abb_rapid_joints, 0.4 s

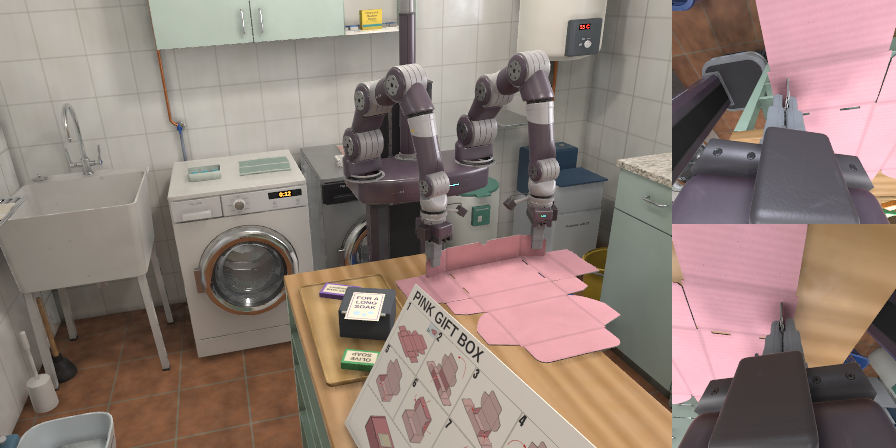R joints -17 25 32 105 0 18 87, 385 -88 50, 1 0 -100, -94 -34 -1, 6. L joints 7 32 19 116 -1 14 65, 381 228 49, -1 0 -100, 94 -34 -1, 7. Torso joints 756. Base. Camera 1630 -613 746, -90 19 -39, 23 97 -6
T_ROB_R: MoveAbsJ [-17.1,25.2,31.6,105.0,0.3,17.7,86.8], vmax, fine, tool0;
T_ROB_R: g_MoveTo 6.2;
T_ROB_L: MoveAbsJ [6.7,31.7,18.6,116.3,-1.1,14.0,64.6], vmax, fine, tool0;
T_ROB_L: g_MoveTo 6.5;
Set_torso [755.6];
Set_base [0.0,0.0,0.0];

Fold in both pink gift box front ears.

T_ROB_R: MoveAbsJ [-21.0,26.7,30.8,102.4,0.2,19.5,48.8], vmax, fine, tool0;
T_ROB_R: g_MoveTo 0.0;
T_ROB_L: MoveAbsJ [2.9,31.7,18.6,115.7,-1.3,14.1,26.1], vmax, fine, tool0;
T_ROB_L: g_MoveTo 0.0;
Set_base [0.1,0.0,0.0];
